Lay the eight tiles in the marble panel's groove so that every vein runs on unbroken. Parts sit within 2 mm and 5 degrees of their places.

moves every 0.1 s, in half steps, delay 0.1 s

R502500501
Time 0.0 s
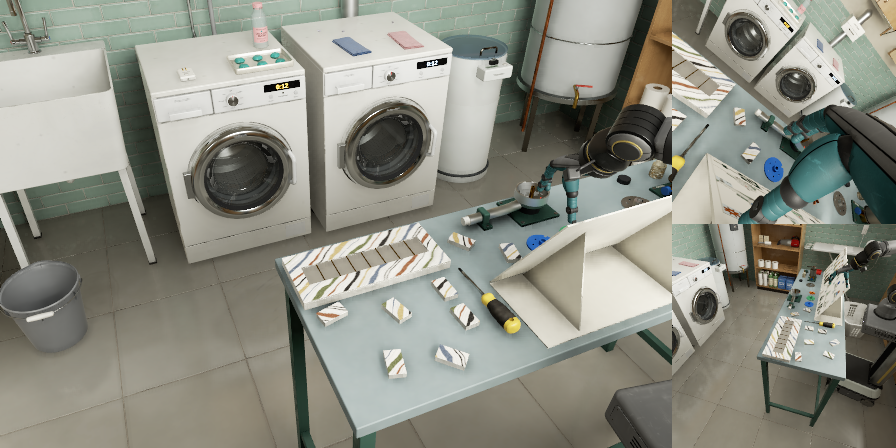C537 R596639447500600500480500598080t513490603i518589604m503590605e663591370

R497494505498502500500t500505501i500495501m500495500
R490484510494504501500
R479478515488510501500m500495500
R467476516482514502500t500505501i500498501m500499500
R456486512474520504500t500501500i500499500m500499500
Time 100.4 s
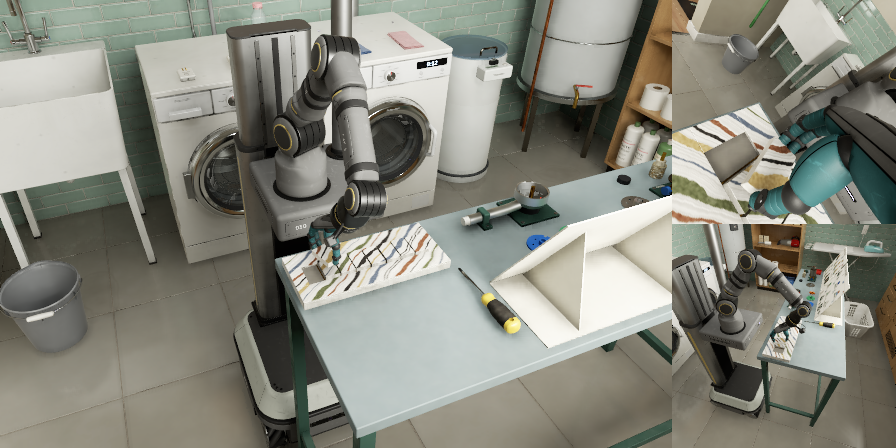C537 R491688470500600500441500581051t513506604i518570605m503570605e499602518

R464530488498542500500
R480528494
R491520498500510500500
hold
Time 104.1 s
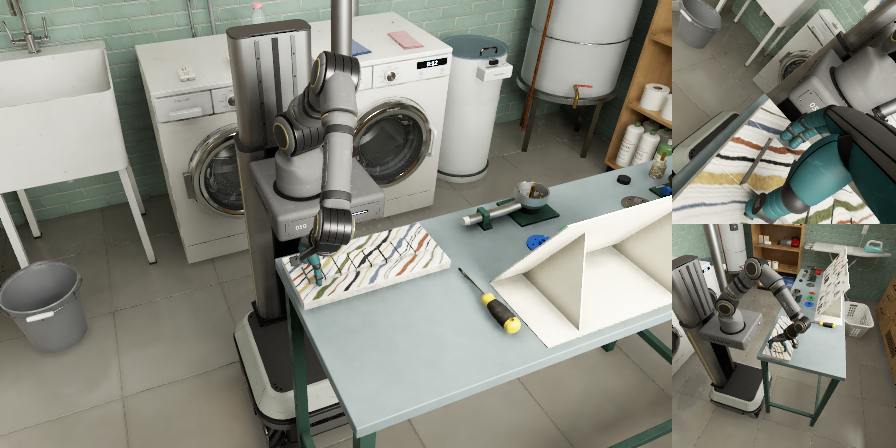C537 R486698468502600500463501593066t513500604i518579605m504581605e499607509

R500498500m500497500
hold
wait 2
R500484498t500498500i500503500m500502500
R500466500t500492500i500508500m500508500
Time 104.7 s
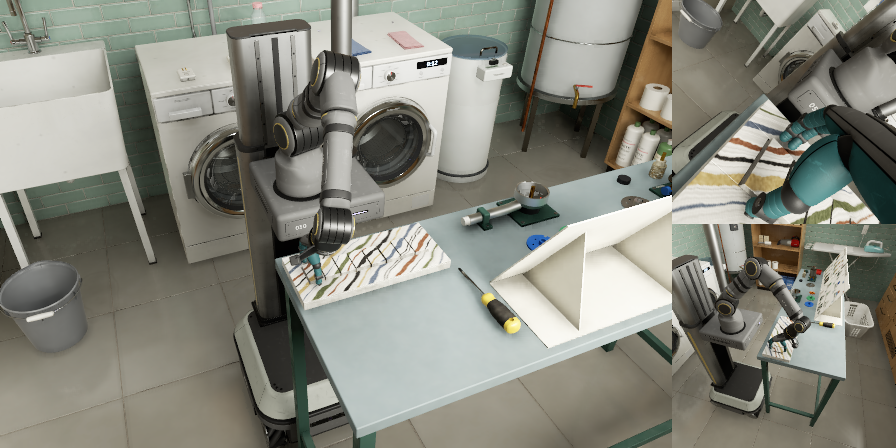C537 R486697468502600500463501593065t513501604i518578605m504578605e498607509

R505448503t500489499i500509500m500511500
R512436509m500509500
R526430516500500502500i500504499
R538428524
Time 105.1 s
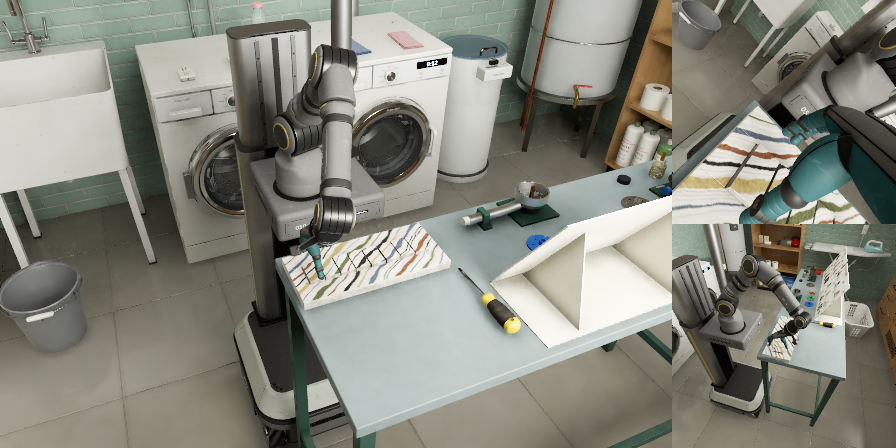C537 R487691468502600500463501593080t513491604i518587605m504588605e497604513

R550426531
R560426537500500502500
R565420540
R565414542e500480551
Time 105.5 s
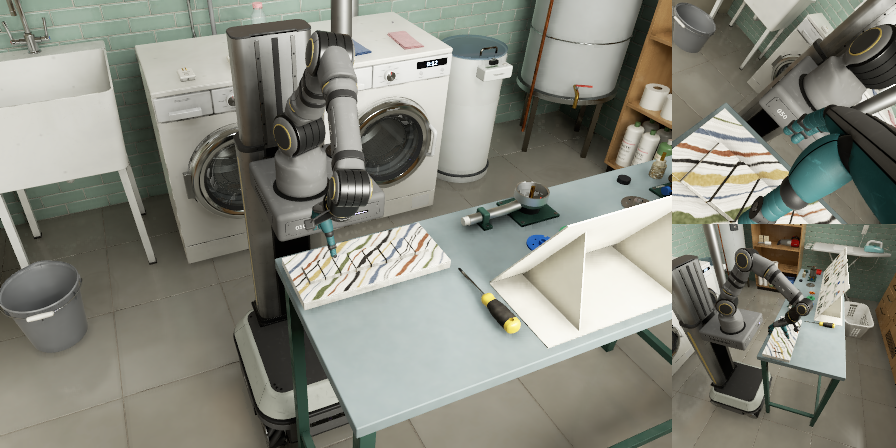C537 R494679473501600500463501593080t513490603i518589604m504589605e495599520

R560414539e514486552
R555422534e528494549
R543438527500500502500e527498539
R531454519e523500528
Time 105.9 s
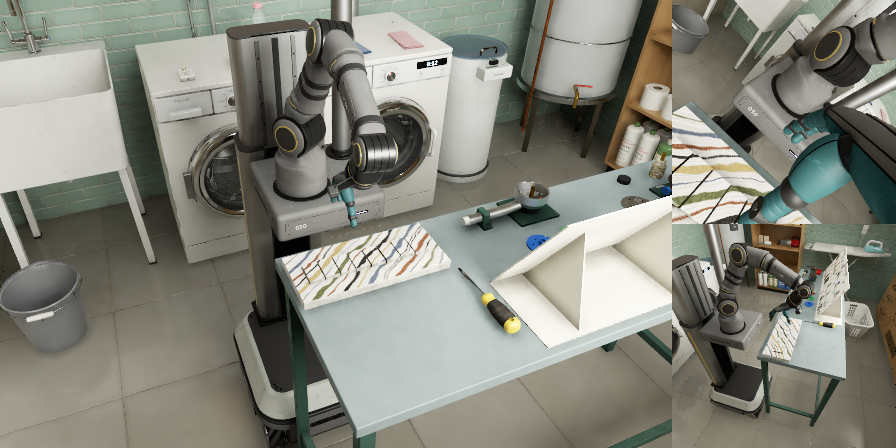C537 R504665479501600499462501593080t513490603i518589604m504589605e496597528

R517472510e516502517
R507486504
hold
hold
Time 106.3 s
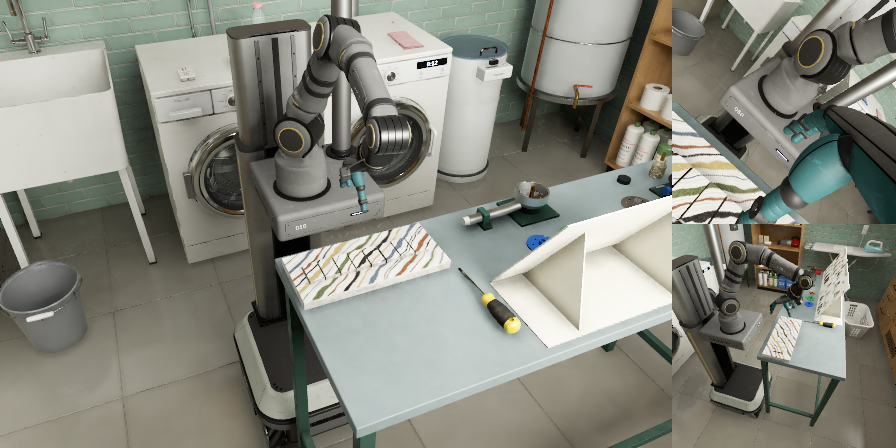C537 R508659482500600499462500593080t513490603i518589604m504589605e499597532

hold
hold
hold
hold
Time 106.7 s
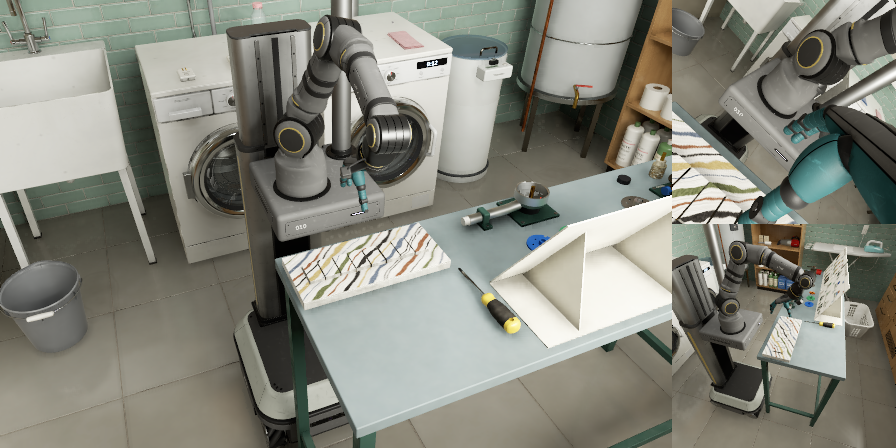C537 R508659482500600500462500593080t513490603i518589604m504589605e500597532

hold
hold
hold
hold
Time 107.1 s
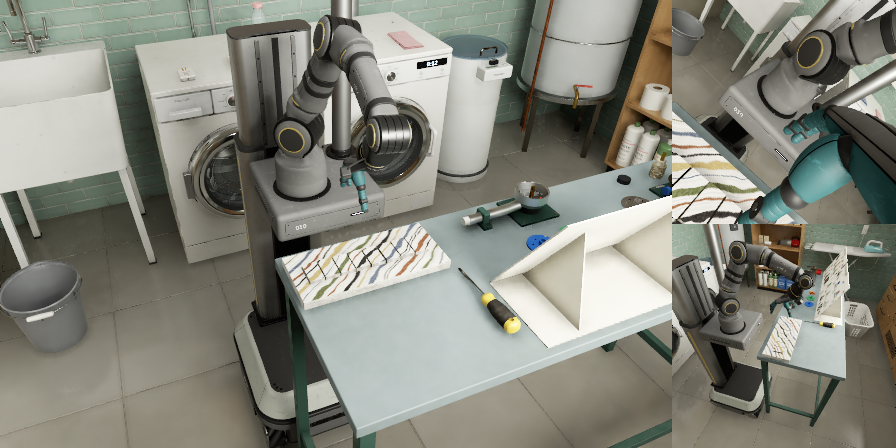C537 R508659482500600500462500593080t513490603i518589604m504589605e500597532

done
